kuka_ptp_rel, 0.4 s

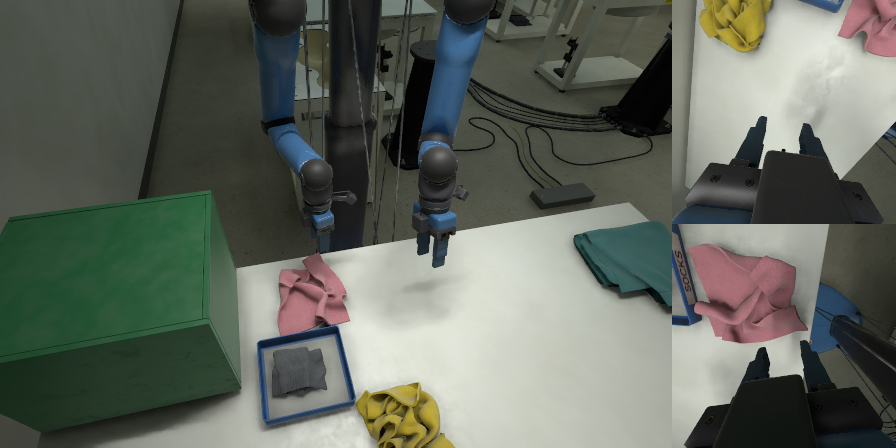R joints -11 -26 131 -1 -102 87, 278 -181 962, 5 0 -100, -97 -24 -4, 45. L joints -28 4 119 -8 -107 -54, 459 52 1056, 32 -1 -95, -93 -20 -31, 48. Torso joints 820. Base. Camera 930 -285 1731, -67 15 -73, 22 98 1

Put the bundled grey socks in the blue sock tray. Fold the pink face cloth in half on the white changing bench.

R: PTP_REL {A1 -3.61, A2 -1.32, A3 -1.65, A4 0.26, A5 0.63, A6 1.72}
L: PTP_REL {A1 -2.22, A2 1.97, A3 -5.12, A4 1.80, A5 0.73, A6 -12.34}
